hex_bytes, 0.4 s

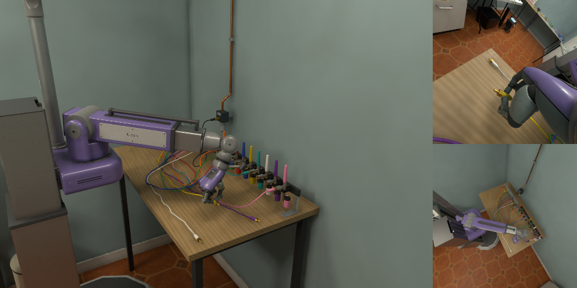R -9 673 1110, 9 99 6, -79 11 -60, 0, tips 17 38 104, 19 57 103, 7 32 72, -8 29 66, -17 31 57. Base. Camera 742, 0 36 93, 100 0 0

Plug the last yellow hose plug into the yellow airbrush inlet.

67C59052D81A7832D1FFF8008008008008008008018097EE8018027ED8068027F4800800800
